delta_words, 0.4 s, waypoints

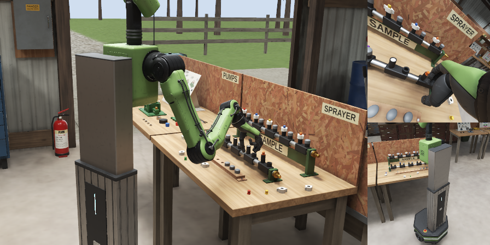R 307 616 1803, 1 100 0, 99 -1 16, 35, tips 15 22 125, 24 71 125, 6 72 125, -10 40 66. Base. Camera 743, 0 27 96, 100 -2 0

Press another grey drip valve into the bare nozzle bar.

R left 54 down 57 near 18 ccw 11 close 1t500500500i500500500m500500500r500500499 B500500500
